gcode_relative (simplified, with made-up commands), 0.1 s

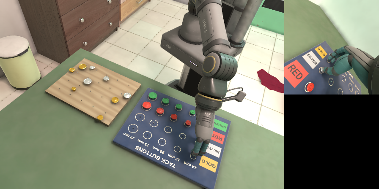R 538 389 37, 2 2 -100, 86 50 2, 27, tips 13 20 105, 20 60 106, 5 60 105. Base. Camera 863 470 553, -48 -45 -75, -74 66 7

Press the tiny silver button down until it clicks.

G91 G1 X0.6 Y-2.0 Z6.6 A0.0 B0.0 C0.0 S23.3
M100 (thumb) 0.0 2.1 -0.5
M100 (index) 0.0 -1.3 0.4
